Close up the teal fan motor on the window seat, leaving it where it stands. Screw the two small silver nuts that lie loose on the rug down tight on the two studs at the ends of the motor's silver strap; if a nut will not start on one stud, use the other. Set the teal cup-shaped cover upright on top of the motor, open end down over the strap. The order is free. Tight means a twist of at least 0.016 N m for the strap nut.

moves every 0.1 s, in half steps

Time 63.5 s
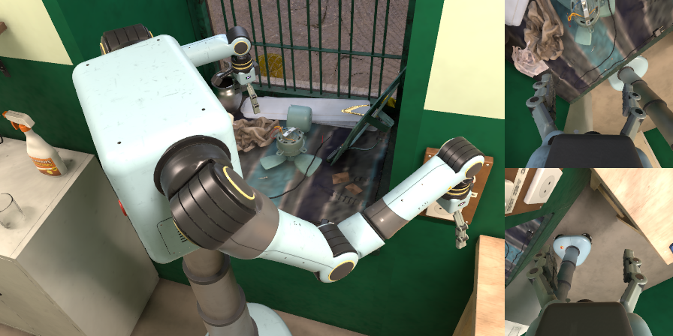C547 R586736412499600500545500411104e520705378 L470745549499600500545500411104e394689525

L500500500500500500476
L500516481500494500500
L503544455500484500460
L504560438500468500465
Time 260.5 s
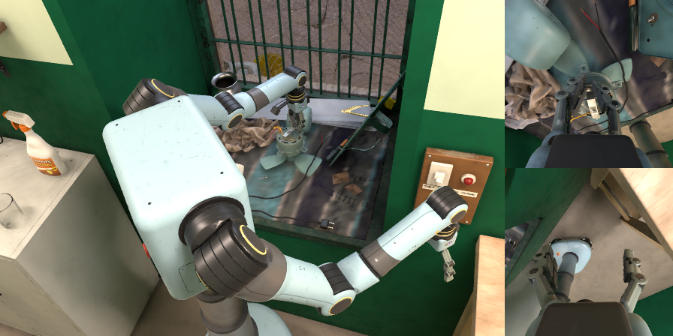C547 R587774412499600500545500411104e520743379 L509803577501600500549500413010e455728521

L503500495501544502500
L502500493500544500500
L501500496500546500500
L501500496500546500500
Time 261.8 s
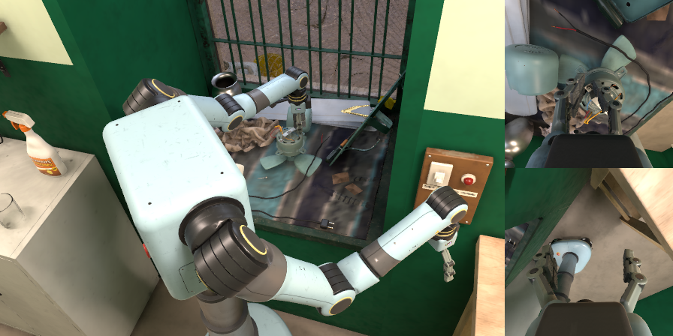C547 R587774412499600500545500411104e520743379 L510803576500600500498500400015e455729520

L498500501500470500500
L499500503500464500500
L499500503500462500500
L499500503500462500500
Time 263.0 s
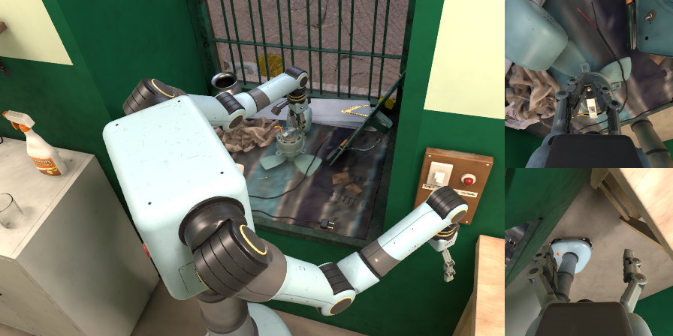C547 R587774412499600500545500411104e520743379 L510803577500600500549500413010e456728521

L501500497500526500500
L499500498500532500500
L499500498500534500500
L499500498500534500500
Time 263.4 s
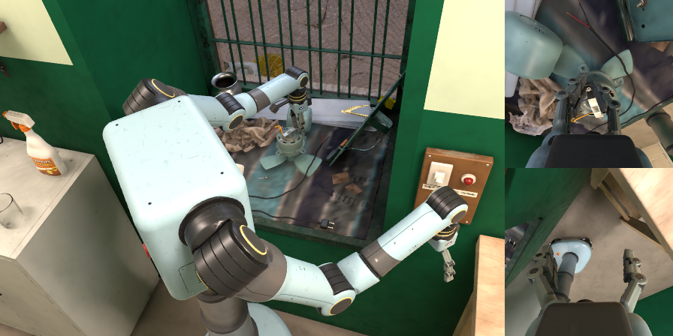C547 R587774412499600500545500411104e520743379 L510803576500600500530500405009e456729521

L499500498500532500500
L497500499502520499500
L498500501502508499506
hold
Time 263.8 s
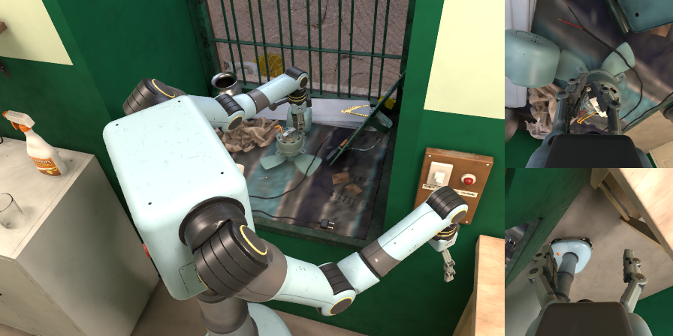C547 R587774412499600500545500411104e520743379 L510803576500600500515500401012e455729520

hold
hold
hold
hold
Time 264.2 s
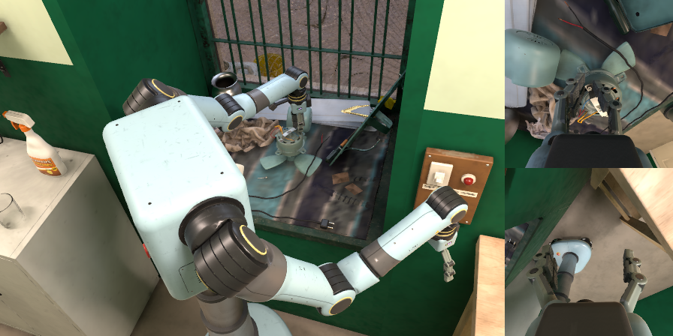C547 R587774412499600500545500411104e520743379 L510803576500600500515500401016e455729520

hold
L499500498500498500500
L500498500500486500500
L501500502500474500500
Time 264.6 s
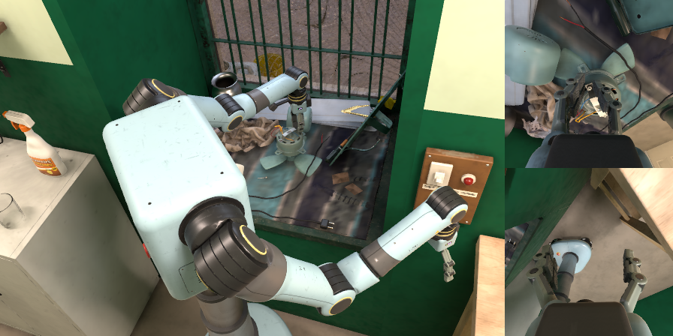C547 R587774412499600500545500411104e520743379 L510803576500600500522500402016e455729520

L501500502500468500500
L501500502500468500500
L501500502500468500500
L501500502499470498500
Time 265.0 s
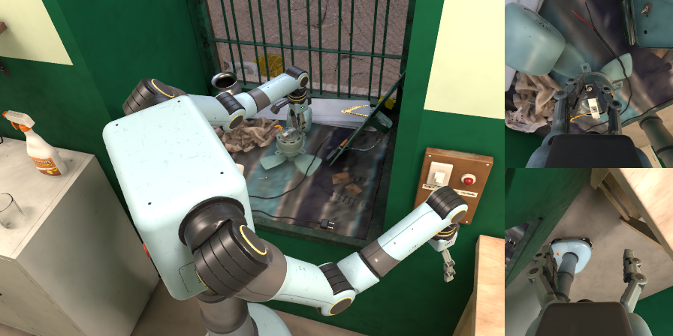C547 R587774412499600500545500411104e520743379 L510803576500600500544500410016e456728521

L500500500499480498500
hold
L500500500
hold
hold
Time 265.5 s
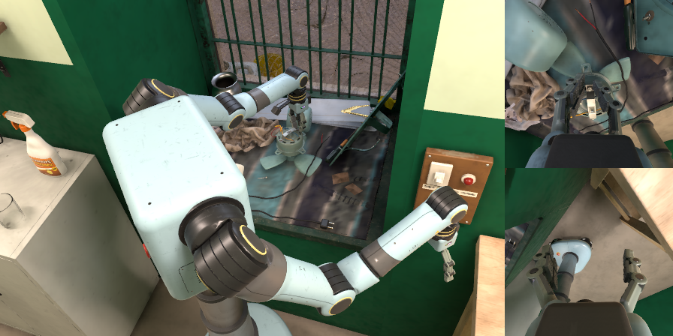C547 R587774412499600500545500411104e520743379 L510803577500600500549500413016e456728521

hold
L501498502500500500493
hold
L502500499500508500500
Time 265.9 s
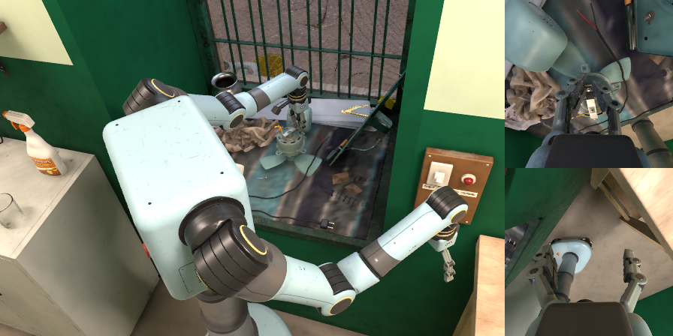C547 R587774412499600500545500411104e520743379 L510803577500600500549500413011e456728521

L503500497500544500500
L502498493502584499500
L500500492502604499500
L500500492501600502500
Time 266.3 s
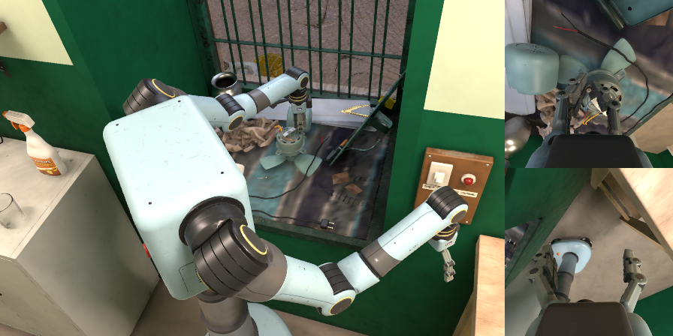C547 R587774412499600500545500411104e520743379 L511803576501600500492500400010e456729520

L498500494501566502500
L499500496500520500506
L498500501500460500500
L497500505500416500500
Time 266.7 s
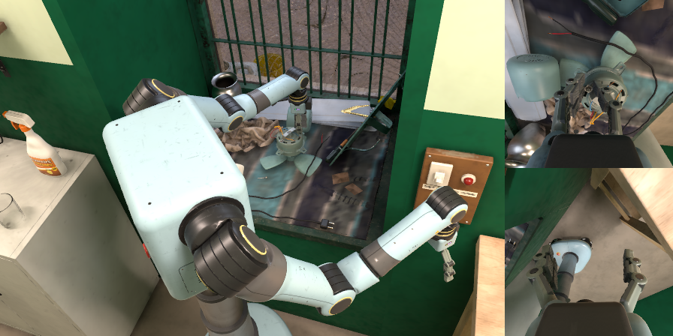C547 R586774412499600500545500411104e520743379 L511803575500600500493500400016e456729520

L499500509499394498500
L499498509499398498500
L497500505498434501500
L498500501500474500493
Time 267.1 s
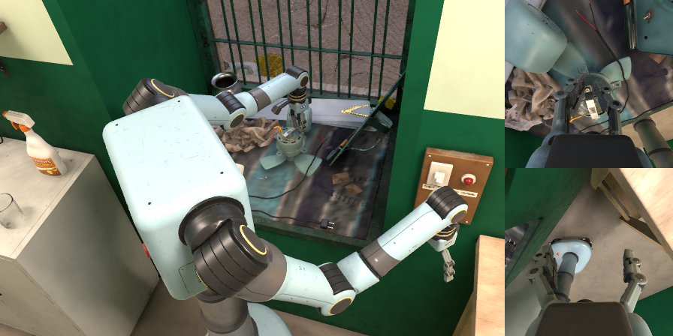C547 R587774412499600500545500411104e520743379 L510803577500600500549500413016e457728521

hold
L499500498500508500500
L499498498500544500500
L500498494500584500500
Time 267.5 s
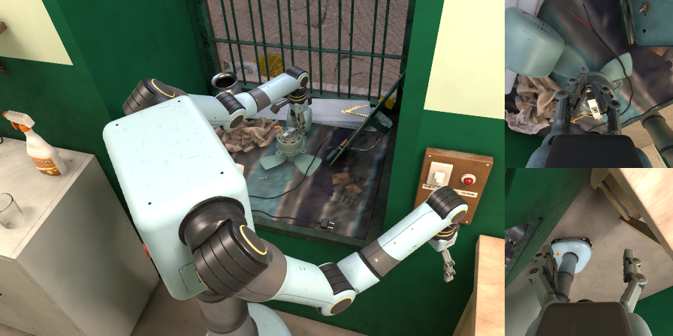C547 R587774412499600500545500411104e520743379 L510803576500600500538500408010e456728521

L500498492500604500500
L500500492500602500500
L498500494500566500500
L497500499500518500506
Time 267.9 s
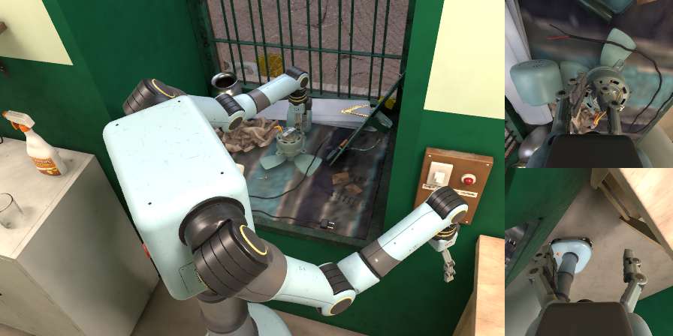C547 R587774412499600500545500411104e520743379 L511803575501600500473500404010e455729520

L499500503500460500500
L497500505500416500500
L500500506500396500500
L499500509500398500500
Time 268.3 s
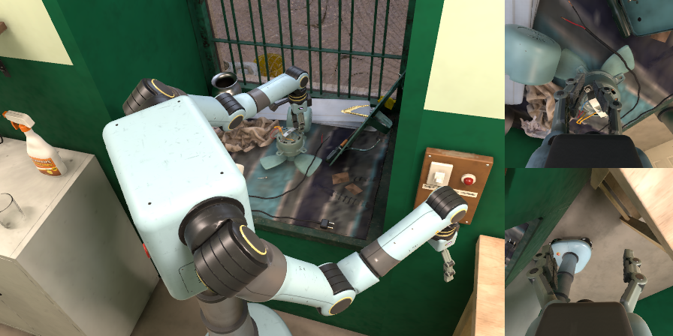C547 R587774412499600500545500411104e520743379 L510803576500600500531500405016e456729520

L497500505500434500500
L498500501500474500500
hold
hold
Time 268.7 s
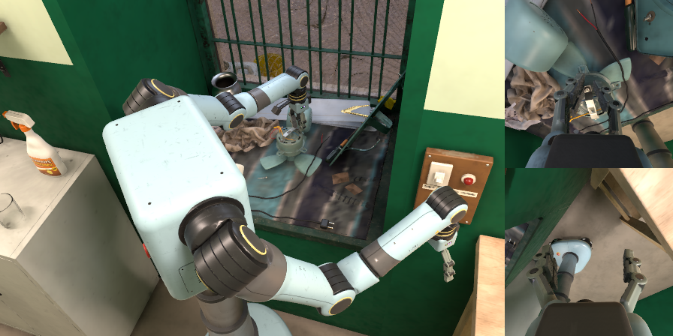C547 R587774412499600500545500411104e520743379 L510803577500600500549500413016e456728521

hold
L494500502500490500500
L490500503500482500492
L492500502500486500500
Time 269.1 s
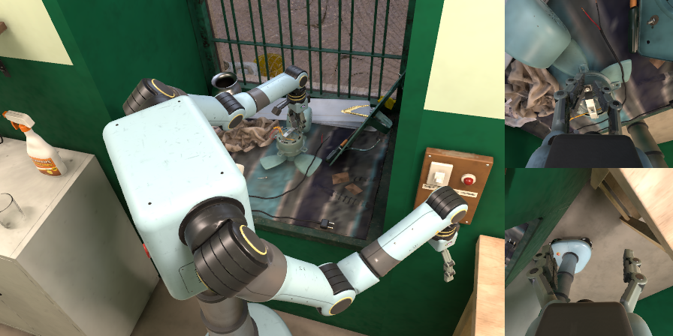C547 R587774412499600500545500411104e520743379 L509803577500600500556501417014e456728521

hold
hold
L499500498500502500500
L499500498500516500497
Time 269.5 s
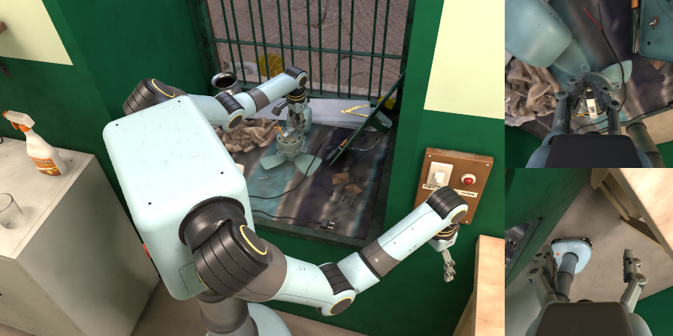C547 R587774412499600500545500411104e520743379 L509803577500600501555501417010e455728521

L501500496500532500500
L503500495500542500500
L503500495500544500500
L501500496500542500500
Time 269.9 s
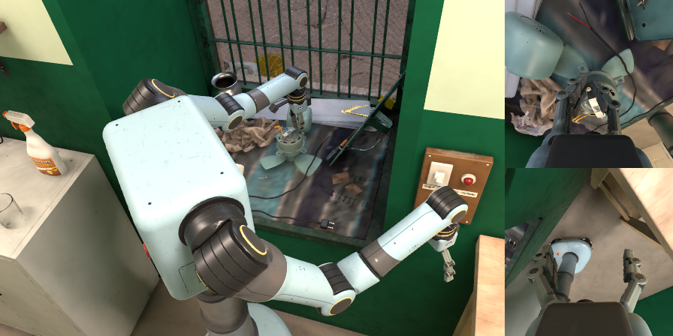C547 R587774412499600500545500411104e520743379 L510803576500600500528500404010e455729520

L501500497500542500500
L499500498500544500500
L499500498500540500500
L497500499500526500500
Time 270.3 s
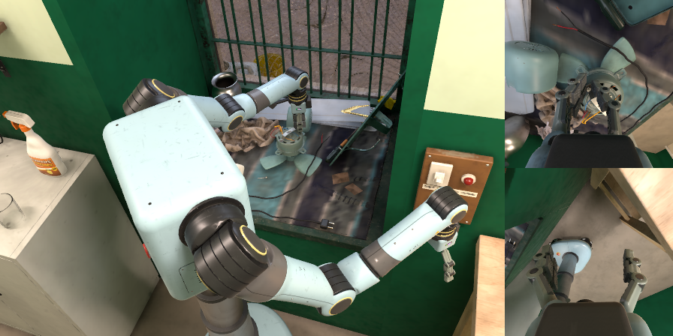C547 R587774412499600500545500411104e520743379 L510803575500600500500500400010e455729520

L497500499500510500506
hold
hold
hold
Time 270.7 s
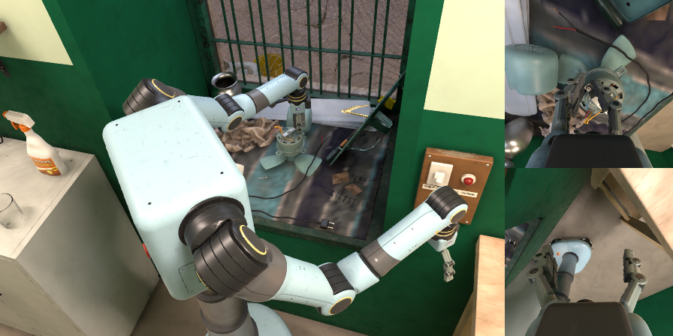C547 R587774412499600500545500411104e520743379 L510803576500600500498500400016e455729520

L500500500
hold
hold
L499466503500492500500
L500436506499482498500
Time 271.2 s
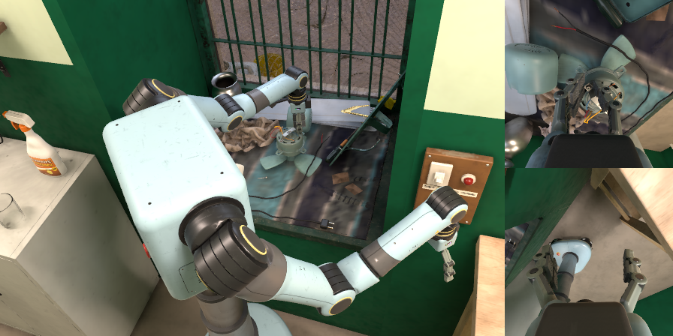C547 R587774412499600500545500411104e520743379 L510801576500600500500500400016e454730520

L500436508501468496500
L500460506501454496503
L500474508498446494500
L502476512498446494511
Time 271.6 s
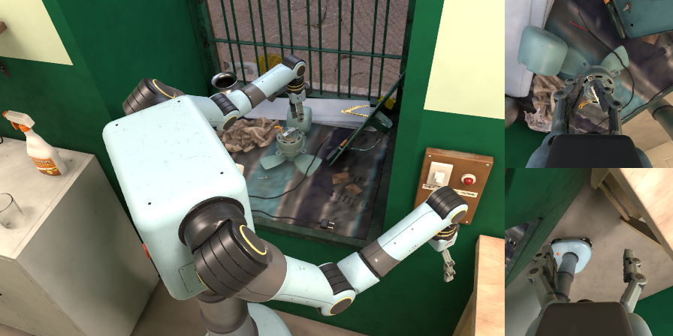C547 R587774412499600500545500411104e520743379 L510791577503600501529500404019e451730522

L500476513498446494500
L500476513498446494510
L500476515500446494500
L501476516500448494510
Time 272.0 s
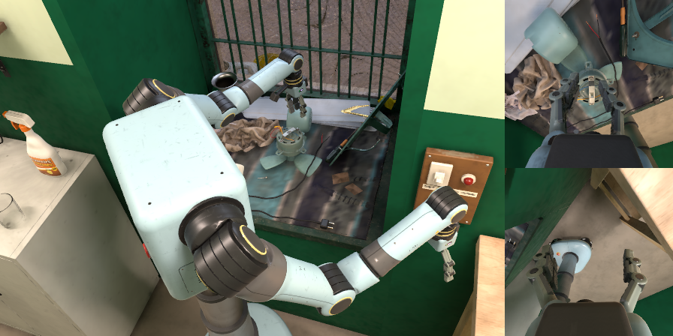C547 R587774412499600500545500411104e520743379 L510786580507600502564498423035e449729524

L500480515500448494500
L501480516498446494510
L501480516498446494500
L502478518500446494510
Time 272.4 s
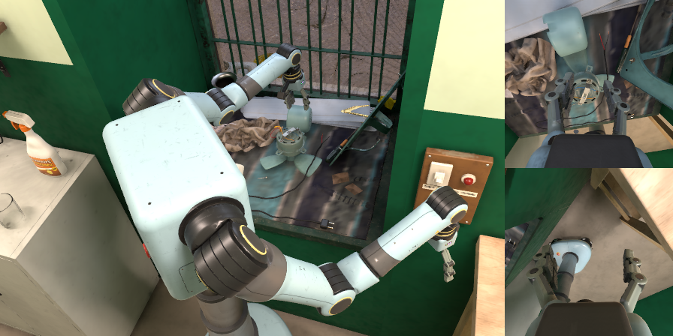C547 R587774412499600500545500411104e520743379 L511783584509599505586495449051e448727526

L501480516500446494500
L501480516500446494510
L501480516500448494500
L501480516500448494510
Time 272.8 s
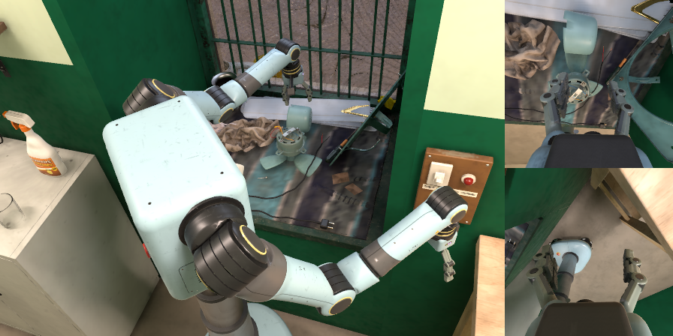C547 R587774412499600500545500411104e520743379 L511778588511599509599490490067e448726527

L499480517500446494500
L499480517500446494510
L500478519500446494500
L500478519500446494510
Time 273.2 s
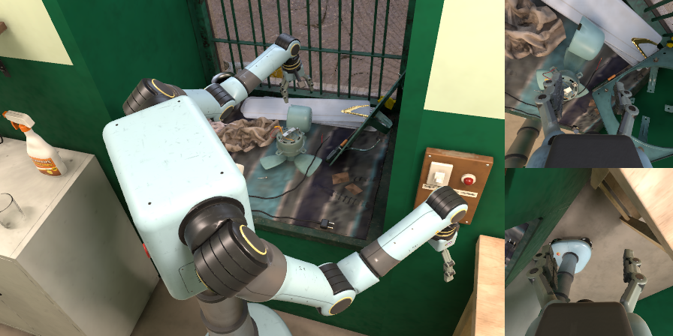C547 R587774412499600500545500411104e520743379 L511774591510599514595486529083e448724528

L499480517500448494500
L499480517500448494511
L501480516498446494500
L501480516498446494508
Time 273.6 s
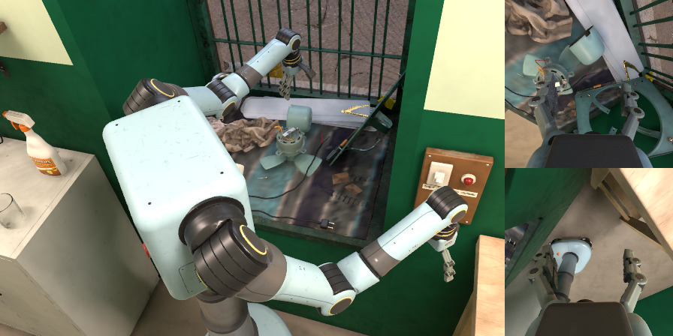C547 R587774412499600500545500411104e520743379 L511770595509598517576483562100e450722529

L501480516500448494500
L499480517500448494500
L499478517500446494500
L500476519500448494500
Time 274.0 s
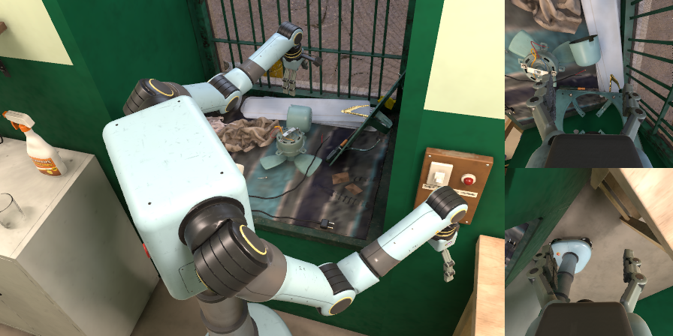C547 R587774412499600500545500411104e520743379 L511766599506598519546480587104e453719530

L500468527501456496500
L500460534501466497500
L499470525499482498500
L499488509
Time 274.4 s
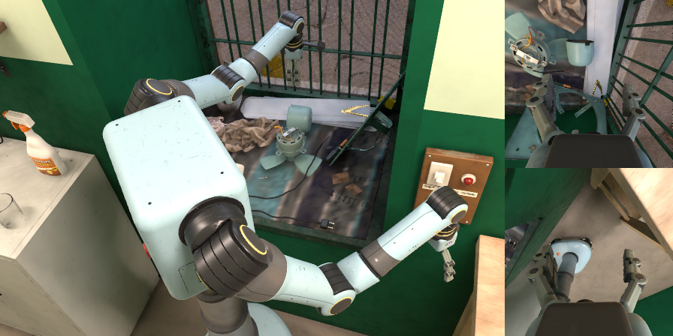C547 R587774412499600500545500411104e520743379 L511759604503598520522480595104e458712533

L498498501
hold
hold
R500506500e500506500 L500506500e499508498
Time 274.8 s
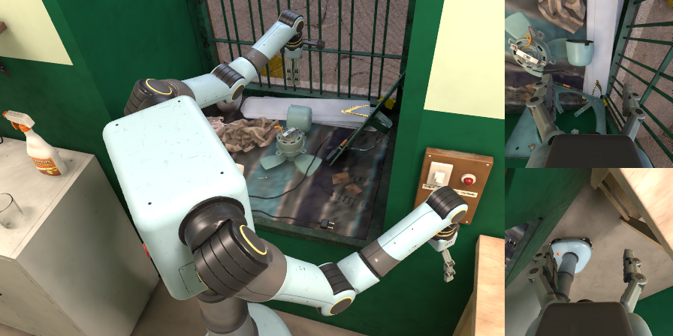C547 R587774412499600500545500411104e520743379 L511759605503598520523480595104e458712533

R500516500e500518500 L500516500e500520500
R500530500e500530500 L499530498e500532500
R500540500e500540500 L500540500e500542500
R500550500e497546499 L500550500e500548500
